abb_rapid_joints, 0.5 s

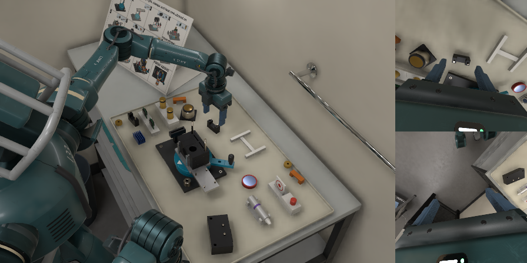R joints 131 48 -103 112 -58 97 -117, 371 -189 1168, 0 0 -100, 0 100 0, 110. L joints 101 84 -113 87 -88 79 50, 397 539 921, 0 0 -100, 73 -68 0, 68. Torso joints 411. Base. Camera 469 -504 1935, -8 69 -72, 99 12 0
T_ROB_R: MoveAbsJ [131.2,47.7,-103.0,111.8,-58.1,96.8,-117.1], vmax, fine, tool0;
T_ROB_R: g_MoveTo 110.0;
T_ROB_L: MoveAbsJ [101.4,83.7,-113.0,87.0,-87.8,78.6,50.0], vmax, fine, tool0;
T_ROB_L: g_MoveTo 68.0;
Set_torso [410.9];
Set_base [0.0,0.0,0.0];

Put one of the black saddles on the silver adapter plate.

T_ROB_L: MoveAbsJ [100.2,83.6,-113.3,87.0,-87.9,76.5,50.4], vmax, fine, tool0;
Set_base [-0.1,-0.1,0.0];
